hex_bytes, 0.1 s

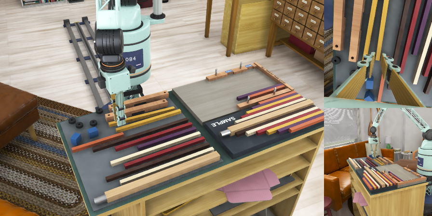R -169 852 1037, 2 100 1, 44 0 -90, 20. Camera 927, 0 61 79, 100 0 0

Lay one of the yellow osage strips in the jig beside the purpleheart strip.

7F8803807800800800E2E
